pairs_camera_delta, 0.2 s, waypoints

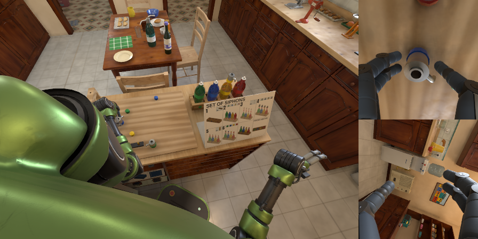R 606 195 626, 94 -8 34, 12 -82 -55, 80, tips 0 -49 146, 12 48 147, -12 48 147. L -405 5 929, 1 58 81, -17 -80 57, 53, tips 0 35 145, 12 -35 147, -12 -35 146. Base. Camera 835, 0 -53 -85

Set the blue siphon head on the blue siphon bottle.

R: position x=+0 y=+0 z=+0 rotation rx=+0.1 ry=+0.0 rz=+0.0 grip=+1 thumb thumb_x=+0 thumb_y=+1 thumb_z=+0 index index_x=+0 index_y=+1 index_z=+0 middle middle_x=+0 middle_y=+1 middle_z=+0 | L: position x=+0 y=+8 z=+13 rotation rx=+0.2 ry=-0.1 rz=+0.0 grip=+1 thumb thumb_x=+0 thumb_y=+0 thumb_z=+0 index index_x=+0 index_y=+0 index_z=+0 middle middle_x=+0 middle_y=-1 middle_z=+0 | base forward=+0 left=+0 turn_left=+0.0
